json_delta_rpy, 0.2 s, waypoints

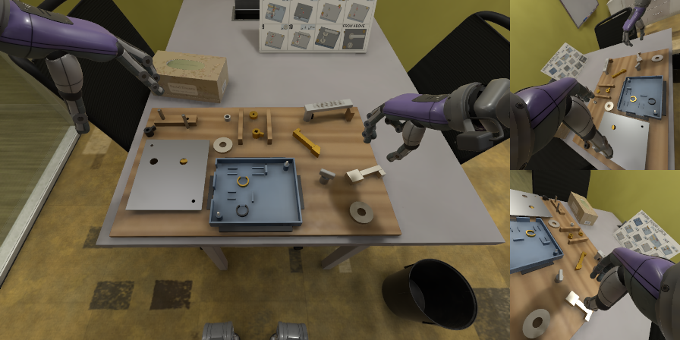R 452 -250 891, 0 0 -100, 87 49 0, 41, tips 15 18 124, 24 72 125, 6 75 125, -10 40 66. L 429 198 1014, 0 0 -100, -71 70 0, 96, tips 15 12 123, 21 -106 124, 4 -106 125, -13 -107 122. Base. Head 0 58. Camera 171 0 1245, 53 0 -85, 0 -100 0

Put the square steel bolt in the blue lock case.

{"right": {"position": {"x": 7.4, "y": -17.5, "z": -45.0}, "rotation": {"roll": 0.0, "pitch": 0.0, "yaw": -5.9}, "grip": 0.38, "thumb": {"thumb_x": 0.0, "thumb_y": 2.4, "thumb_z": 0.0}, "index": {"index_x": 0.1, "index_y": -1.8, "index_z": 0.0}, "middle": {"middle_x": 1.0, "middle_y": -3.8, "middle_z": 0.0}, "ring": {"ring_x": 0.0, "ring_y": 0.0, "ring_z": -0.1}}, "left": {"position": {"x": 0.1, "y": 0.0, "z": 0.0}}}
